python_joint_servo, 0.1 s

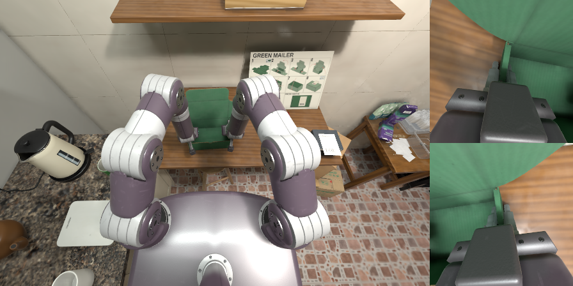R joints -18 47 27 97 20 -29 -9, 529 -78 35, 60 2 -80, 9 -100 4, 14. L joints -13 44 32 99 26 -31 -8, 509 133 31, 58 10 -81, 10 -99 -5, 15. Torso joints 843. Base. Head 0 60. Camera 3 -1 792, 50 0 -87, 0 -100 0
right.servo_j([-0.308, 0.820, 0.472, 1.698, 0.348, -0.498, -0.155])
right.gripper.move(0.014)
left.servo_j([-0.232, 0.765, 0.551, 1.736, 0.451, -0.547, -0.146])
left.gripper.move(0.015)
torso.move(0.843)
base.move(0.000, 0.000, 0.000)
head.move(-0.001, 1.048)

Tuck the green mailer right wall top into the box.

right.servo_j([-0.321, 0.866, 0.476, 1.672, 0.389, -0.538, -0.198])
right.gripper.move(0.009)
left.servo_j([-0.238, 0.778, 0.568, 1.730, 0.446, -0.599, -0.134])
left.gripper.move(0.013)
torso.move(0.841)
